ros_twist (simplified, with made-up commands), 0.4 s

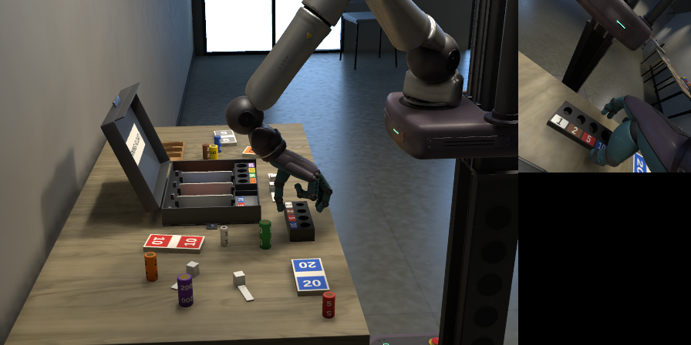R 382 197 64, 0 0 -100, -100 0 0, 66, tips 15 6 124, 24 87 125, 6 87 125, -10 40 66, -21 39 60. Base. Camera 529 1523 671, -4 -93 -37, -100 5 -1

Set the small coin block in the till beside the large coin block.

twist: {linear: {x: 0.000, y: -0.003, z: -0.032}, angular: {x: 0.01, y: 0.00, z: 0.01}}
gripper: {position: 0.064}
thumb: {thumb_x: 0.001, thumb_y: 0.007, thumb_z: 0.000}
index: {index_x: 0.000, index_y: -0.009, index_z: 0.000}
middle: {middle_x: 0.000, middle_y: -0.008, middle_z: 0.000}
ring: {ring_x: 0.000, ring_y: 0.000, ring_z: 0.000}
little: {little_x: 0.000, little_y: 0.000, little_z: 0.000}
cmd_vel: {linear: {x: 0.000, y: 0.000}, angular: {z: 0.000}}
